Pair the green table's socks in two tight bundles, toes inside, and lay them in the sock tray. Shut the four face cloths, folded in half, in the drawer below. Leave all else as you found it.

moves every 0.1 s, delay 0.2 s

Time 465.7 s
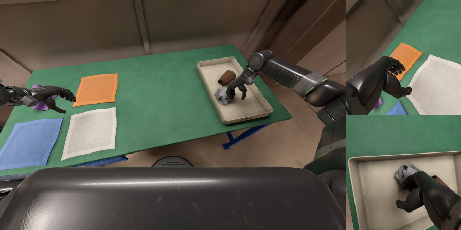C561 R593632352545585471428553545040t515520624i521574625m504574626r487575622l473577609e619565287 L379612326500600500481500402050t515486624i521421625m504421625r487420622l472418609e367522237 E500560

R505489497502501504500t500492500i500508500m500508499r500508500l500508500
R506482496504500507500t500487500i500513500m500513500r500513500l500513499
R506479497505500508500t500499500i500501500m500501500r500501500l500504500
R503479499505500508500t500498500i500502500m500502500r500502500l500501500
R500482501505500508500t500494500i500506500m500506500r500506500l500504499
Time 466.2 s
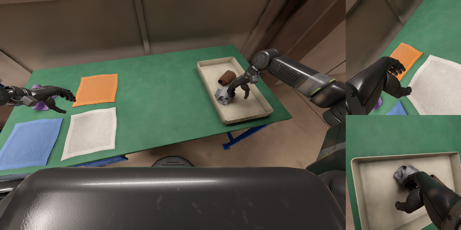C561 R594629351541587473426549547055t515512624i521582626m504582625r487583622l472585609e622564284 L379612326500600500481500402050t515486624i521421625m504421625r487420622l472418609e367522237 E500560

R495484505505500507500t500486500i500514500m500514500r500513500l500510497
R491486509504500507500t500483500i500515500m500516500r500514500l500513495
R485488514504500507500t500483499i500515499m500517500r500513500l500513494
R482490517504500507500i500510499
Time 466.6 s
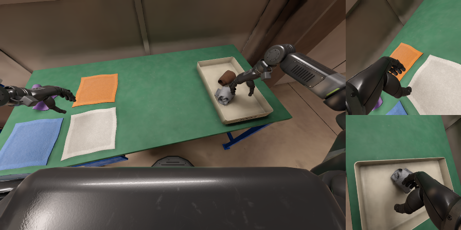C561 R593622352531593480422537550070t515505625i521590626m504590625r487590622l472592608e625562280 L379612326500600500481500402050t515486624i521421625m504421625r487420622l472418609e367522237 E500560

R482493517503500506500i500505499r500507500
R485495514502500504500r500505500
R491498508t500499500
R497499503501500501500
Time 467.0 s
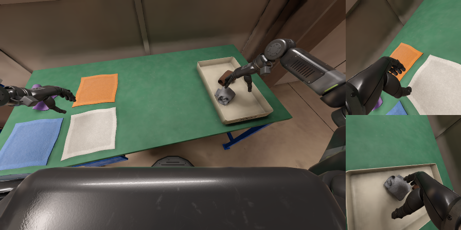C561 R587618358523596485419528552096t515489623i521605625m504606626r487604622l472604602e623563283 L379612326500600500481500402050t515486624i521421625m504421625r487420622l472418609e367522237 E500560

hold
hold
hold
E506499
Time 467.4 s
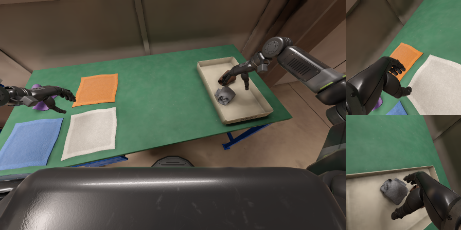C561 R585618360521597486418526552096t515488623i521605624m504606626r487607622l472604602e622563285 L379612326500600500481500402050t515486624i521421625m504421625r487420622l472418609e367522237 E500560

E525495
E554489
E587482
E617475
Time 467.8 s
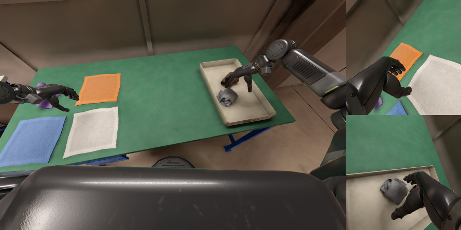C560 R591618356520597485421526556096t515488623i521605624m504606626r487607622l472604602e624564279 L383612331500600500476500403050t515486624i521421625m504421625r487420622l472418609e367522244 E503560

R500499499 E641470
E656467
E662467
E659467
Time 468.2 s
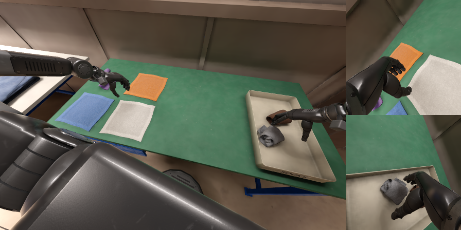C555 R636620298511597477456526586096t515488623i521605624m504606626r487607622l472604602e631565215 L441614373500600500434500425050t515486624i521421625m504421625r487420622l472418609e387524302 E530554

E646470
E623475
E594481
E560488
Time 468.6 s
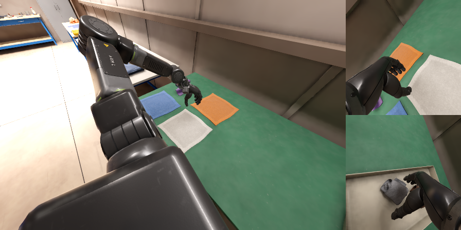C546 R648622200495597475517526595096t515488623i521605624m504606626r487607622l472604602e593568137 L539616378500600500402500481050t515486624i521421625m504421625r487420622l472418609e452526355 E568546

hold
hold
hold
hold
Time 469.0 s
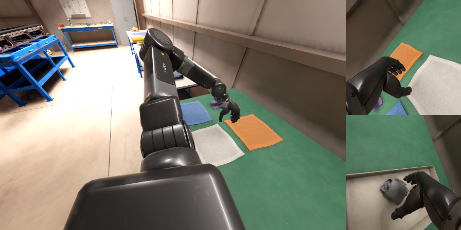C543 R635623162489597477541526587096t515488623i521605624m504606626r487607622l472604602e565569116 L576617362500600500400500507050t515486624i521421625m504421625r487420622l472418609e486527362 E583543

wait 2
R496498501501504499500t500507502i500499501m500498500r500498500l500499501 L502498491
R490497503502508498500t500512502i500494501m500493500r500492500l500495503 L505498481500501500500
R483494506503512497500t500516501i500488501m500488500r500488500l500491505 L509497468
R478493508504516496500i500490500m500489500r500489500l500490505 L512497459500502500500e530476492
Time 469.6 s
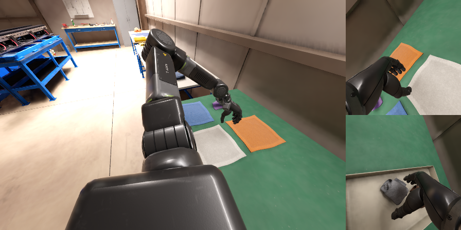C543 R635623161488597478543525587096t515489623i521605624m504606626r487607622l472604602e564569115 L577617360500600500400500508050t515486624i521421625m504421625r487420622l472418609e488527362 E583543

R476492509504518495500t500509500i500494499m500488500r500489500l500490504 L513497453500502500500e530481493
R475492509504519495500t500510500i500493499m500488500r500489500l500490502 L513497451500502500500e518502501
R475491510505518495500t500506500i500490500m500488500r500489500l500492501 L514497451
R474491511505519495500t500504500i500489500m500495500r500496500l500495500 L514497454500501499500
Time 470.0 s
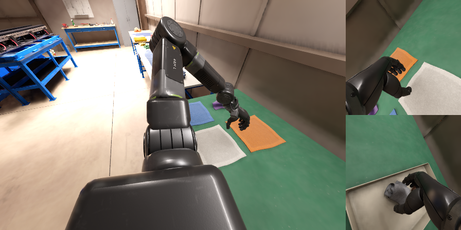C543 R627621164490598484560519578071t515506625i521592626m504592626r487592622l472592608e556568108 L581617347499600500401499510050t515486624i521421625m504421625r487420622l472418609e497520360 E583543

R474491511505519495500t500503500i500495500m500496500r500495500l500496500 L513497455500502499500e513532511
R475492511505519496500t500499500i500501500m500499500 L513496456e524516504
R476492510505518496500t500506499i500498499m500497499 L514496454500502500500
R476493510505518496500t500501500i500498500m500499500 L515496454
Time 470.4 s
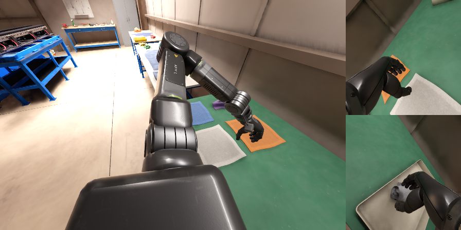C543 R618618169494599492578510561053t515513625i521580626m504581626r487583622l472583609e547565102 L586616329500600500401500512050t515486624i521421625m504421625r487420622l472418609e501530364 E583543

R480493508504515496500t500504500i500497500m500498500 L512497460499502499500
R485495506503512497500t500499500i500500501m499500500 L508498470
R492497504t500499500 L504499483
R496498502500503500500m500501500
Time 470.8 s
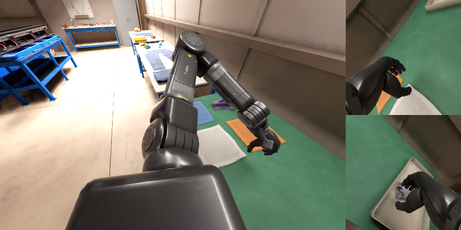C543 R609615173499600499591502542049t515515624i521579625m504579625r487580622l472582609e541563100 L591615312499600501401499514050t515486624i521421625m504421625r487420622l472418609e515529362 E583543

Ri500500499
hold
hold
hold
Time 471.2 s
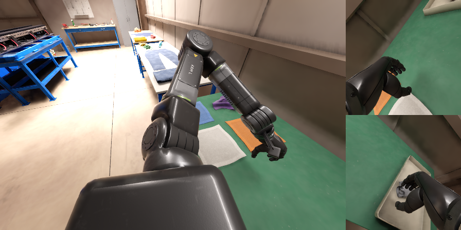C543 R607615174500600500593500536050t515515624i521579626m504579625r487580622l472582609e540563099 L592615308500600500401500515050t515486624i521421625m504421625r487420622l472418609e519528361 E583543

hold
L500499502
hold
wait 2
E498500
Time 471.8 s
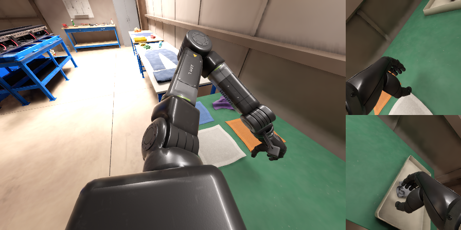C543 R607615174500600499593500537050t515515624i521579625m504580625r487580622l472582609e540563099 L592614308500600500401500515050t515486624i521421625m504421625r487420622l472418609e518528361 E583543

E485502
E461505
E430509
E398514
E371518
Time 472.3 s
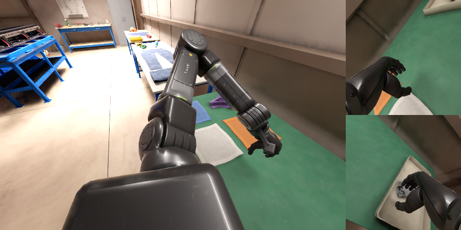C543 R610614179500600499591500541050t515515624i521579625m504580625r487580622l472582609e547563102 L588614313500600500400500510050t515486624i521421625m504421625r487420622l472418609e512528362 E580543

E350521
E338522
E338522
E346521
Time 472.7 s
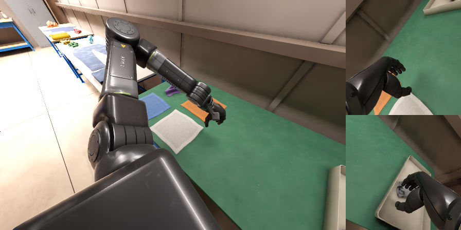C548 R621613236500600499562500578050t515515624i521579625m504580625r487580622l472582609e601562138 L540613345500600500407500463050t515486624i521421625m504421625r487420622l472418609e450527353 E553547

E365519
E390515
E423510
hold
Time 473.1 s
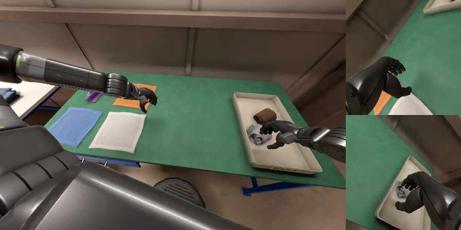C553 R593611310500600500501500600050t515515624i521579625m504580625r487580622l472582609e636560220 L462611347500600500449500414050t515486624i521421625m504421625r487420622l472418609e386525298 E515552

hold
hold
hold
hold
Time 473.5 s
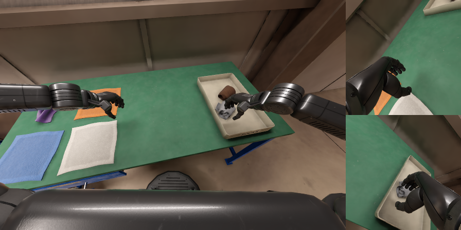C555 R569611332500600500475500597050t515515624i521579625m504580625r487580622l472582609e635559256 L434610333500600500473500404050t515486624i521421625m504421625r487420622l472418609e372524267 E500554

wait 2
B499501500
B497505501
B493511503
B489518505
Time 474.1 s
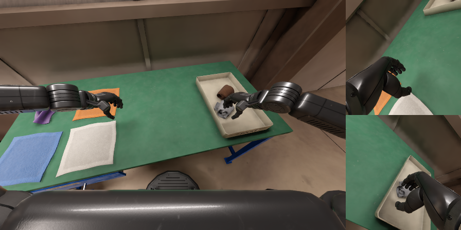C555 R568611332500600500475500597050t515515624i521579625m504580625r487580622l472582609e635559257 L433610333500600500474500403050t515486624i521421625m504421625r487420622l472418609e372524266 E500554

L496500498 B484524506
L496499498500500500500 B480531508
B476537509
R499499499 L499499499 B472542511
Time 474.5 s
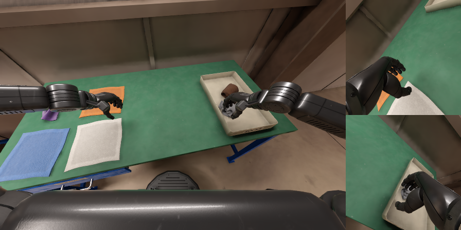C555 R568611332500600499475501597050t515515624i521579625m504580625r487580622l472582609e635559257 L432611333500600500474500403050t515486624i521421625m504421625r487420622l472418609e373524266 E500554

B469546512
B466551513
B464555513
B462558514
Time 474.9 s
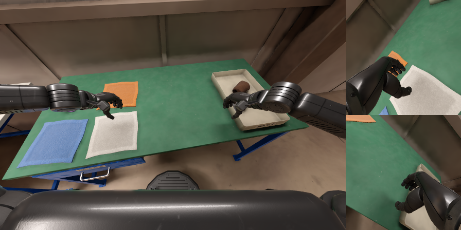C555 R568611332500600500475500597050t515515624i521579625m504580625r487580622l472582609e637559258 L433611333500600500474500404050t515486624i521421625m504421625r487420622l472418609e374524268 E500554

B461560515
B459562516
B458563517
B458563517
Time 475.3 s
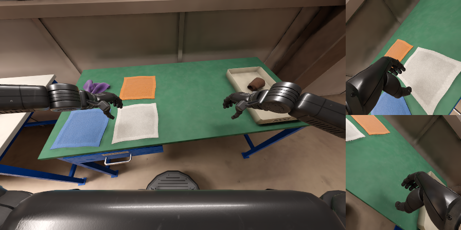C555 R568611332500600500475500597050t515515624i521579625m504580625r487580622l472582609e638559258 L433611333500600500474500404050t515486624i521421625m504421625r487420622l472418609e375524269 E500554

B458563516
B459561515
B461559515
B462557515
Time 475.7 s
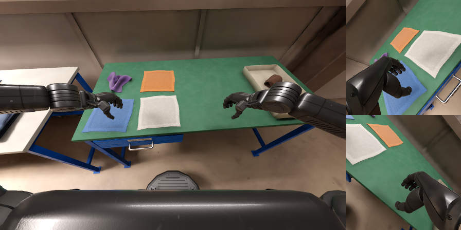C555 R569611332501600500475500597050t515515624i521579625m504580625r487580622l472582609e638559259 L433611333500600500474500404050t515486624i521421625m504421625r487420622l472418609e376524269 E500554

B464554514
B467549512
B471544511
B474539510
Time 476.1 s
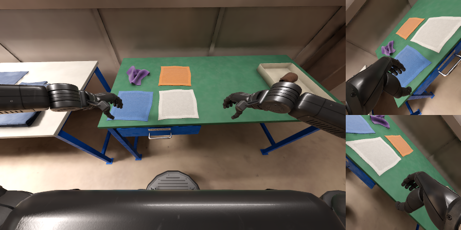C555 R569611332501600500475500597050t515515624i521579625m504580625r487580622l472582609e638559259 L433611333500600500474500404050t515486624i521421625m504421625r487420622l472418609e375524269 E500554

B478535509
B482529507
B486522505
B490515504
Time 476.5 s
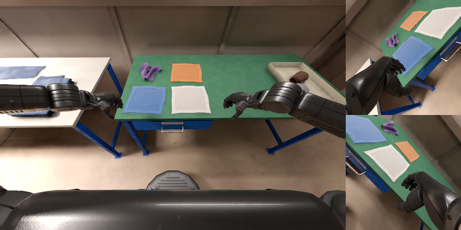C555 R569611332501600500475500597050t515515624i521579625m504580625r487580622l472582609e637559258 L433610333500600500474500404050t515486624i521421625m504421625r487420622l472418609e374524268 E500554

B494509502
hold
hold
hold
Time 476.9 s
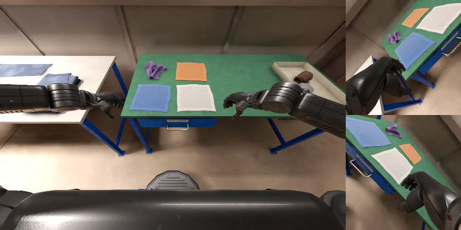C555 R569611332501600500475500597050t515515624i521579625m504580625r487580622l472582609e636559258 L433611333500600500474500404050t515486624i521421625m504421625r487420622l472418609e373524267 E500554

hold
hold
hold
R491501496502501500500t500505500i500495500m500495500r500495500l500495500
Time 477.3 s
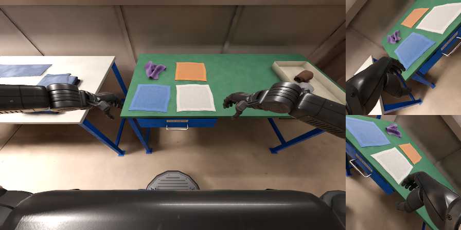C555 R568611332500600500475500597050t515515624i521579625m504580625r487580622l472582609e634559257 L433611333500600500474500404050t515486624i521421625m504421625r487420622l472418609e372524266 E500554

R483505493505502501500
R471511489508503502500t500501500i500499500m500499500
R464514487511504502500t500506499i500498500m500499500
R458516485512504502500t500501500m500499500
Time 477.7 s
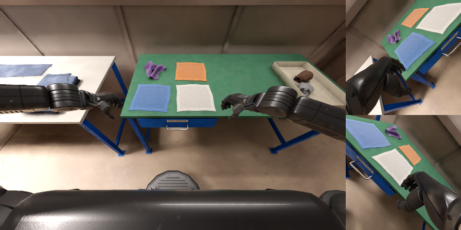C555 R564612331500600504476496597042t515519624i521575625m504575625r487575622l472577609e634560258 L433611333500600500474500404050t515486624i521421625m504421625r487420622l472418609e372524266 E500554

R458517486513504502500t500504500
R460519488512504503500t500498500
R461520490513504503500
R463522492513504502500e472546518
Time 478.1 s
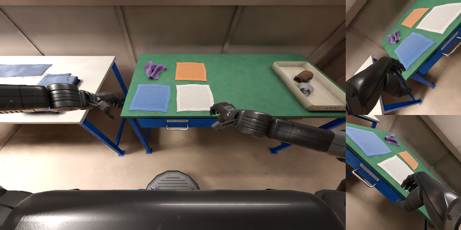C555 R549618326498598519482481596038t515521624i521574625m504575625r487575622l472577609e630570264 L433611333500600500474500404050t515486624i521421625m504421625r487420622l472418609e372524266 E500554

R463523493513504502500i500501500r500499500l500499500e468547515
R465524496513504502500t500505500i500499500m500499500e466546511
R465526497513504502500t500501500e464545506
R466528499513504502500t500503500m500499500
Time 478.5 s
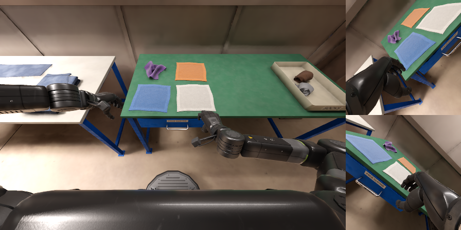C555 R535627324496593535488464593040t515519624i521574625m504575625r487574622l472576609e620587271 L433611333500600500474500404050t515486624i521421625m504421625r487420622l472418609e372524266 E500554

R465529500513504501500t500498500
R464533501513504501500t500499500
R464535502513504501500e457535499
R467536502513503501500e459529498
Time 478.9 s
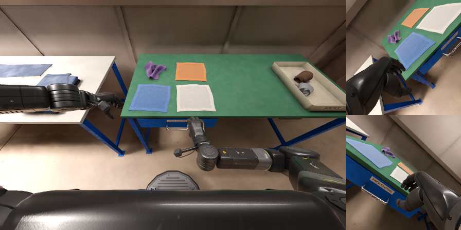C555 R522638324497586551494449586037t515521624i521573625m504573625r487574622l472576609e606604273 L433611333500600500474500404050t515486624i521421625m504421625r487420622l472418609e372524266 E500554

R471536503513503501500e461525496
R477536502513503501500e464522493
R483536504512503501500e468518493
R492534511508502500500e475511497
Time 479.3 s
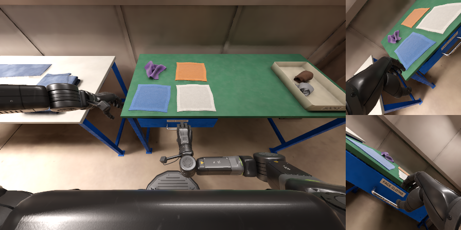C555 R509651326499576565498435576037t515521624i521573625m504573625r487574622l472576609e591616272 L433611333500600500474500404050t515486624i521421625m504421625r487420622l472418609e373524266 E500554

R497531519504501500500e482505502
R501525524
R502518522
R502509514
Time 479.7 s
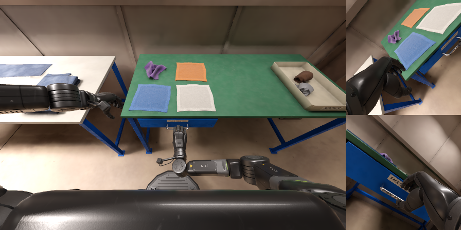C555 R506664331500569572500428569037t515521624i521573625m504573625r487574622l472576609e581621271 L433611333500600500474500404050t515486624i521421625m504421625r487420622l472418609e373524267 E500554

R501503505
hold
hold
hold
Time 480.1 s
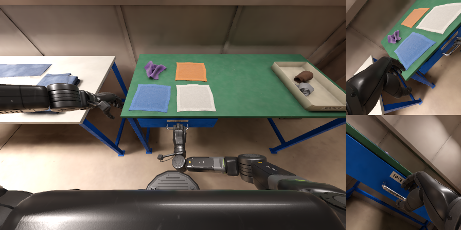C555 R506667336500569572500428569037t515521624i521573625m504573625r487574622l472576609e578621272 L433611333500600500474500404050t515486624i521421625m504421625r487420622l472418609e373524266 E500554

R501501502
R501502503
R501503505
R501503505
R501503505
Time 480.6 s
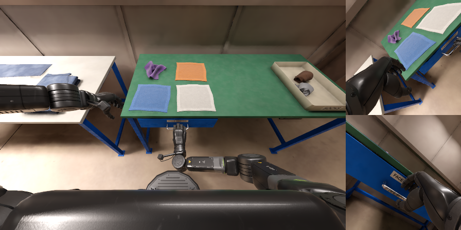C555 R506668336500569572500428569037t515521624i521573625m504573625r487574622l472576609e578621272 L433611333500600500474500404050t515486624i521421625m504421625r487420622l472418609e373524266 E500554

R501503505
R501504505
R501504505
R501504505
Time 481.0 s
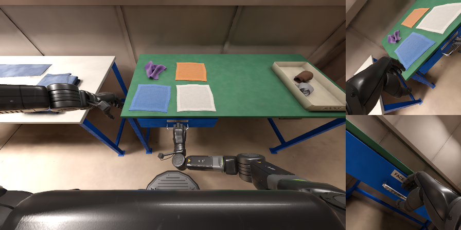C555 R506669338500569572500428569037t515521624i521573625m504573625r487574622l472576609e577621272 L433611333500600500474500404050t515486624i521421625m504421625r487420622l472418609e373524266 E500554

R501503505
R501503505
R501503505
R501503505
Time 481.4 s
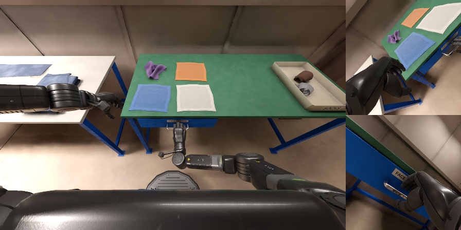C555 R506671340500569572500428569037t515521624i521573625m504573625r487574622l472576609e576621273 L433611333500600500474500404050t515486624i521421625m504421625r487420622l472418609e373524266 E500554

R502504505
R502503504
hold
hold
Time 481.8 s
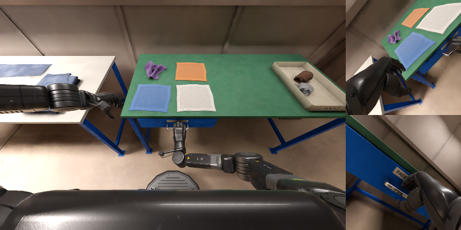C555 R507673342500569572500428569037t515521624i521573625m504573625r487574622l472576609e575621273 L433611333500600500474500404050t515486624i521421625m504421625r487420622l472418609e373524266 E500554

Rm500499500r500498500l500498500
Rt500504500i500496500m500495500r500494500l500495500
Rl500495500
Rt500504500i500496500m500495500r500494500l500495500
Rt500504500i500496500m500495500r500494500l500495500
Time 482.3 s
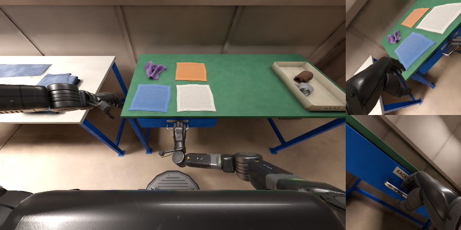C555 R507673343500569572500428569033t515523624i521571625m504570625r487570622l472572609e575621274 L433611333500600500474500404050t515486624i521421625m504421625r487420622l472418609e373524266 E500554

Ri500496500m500495500r500494500l501495500
Rt500504500i500496500m500495500r500494499l501495500
Rt500504500i500496500m500495500r500494499l500495500
Rt500504500i500496500m500495500r500494500l500495500
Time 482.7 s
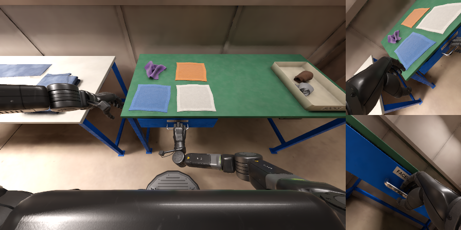C555 R507673343500569572500428569023t515527624i521566625m504564625r487563622l472566609e575621274 L433611333500600500474500404050t515486624i521421625m504421625r487420622l472418609e373524266 E500554

Rt500504500i500496500m500495500l500495500
Rt500504500i500496500m500495500r500495500l500495500
Rt500504500i500496500m500495500r500494500l500495500
Rt500504500i500496500m500495500l500495500
